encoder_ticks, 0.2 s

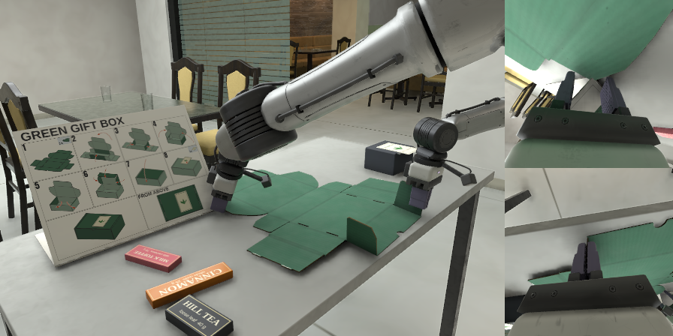R joints 51 31 -92 108 50 -74 61, 388 -67 37, 4 11 -99, -34 94 9, 2. L joints 56 34 -78 56 50 -50 89, 676 347 29, 41 12 -90, -76 58 -28, 44. Torso joints 414. Base. Camera -226 707 458, 84 -43 -33, -46 -89 -3
2634,2396,1004,3271,2621,1208,2745,2,2685,2429,1162,2683,2615,1480,3065,44,414,0,0,2048

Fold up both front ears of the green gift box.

2633,2400,1000,3276,2620,1197,2751,3,2681,2428,1166,2671,2623,1489,3059,44,414,0,0,2048
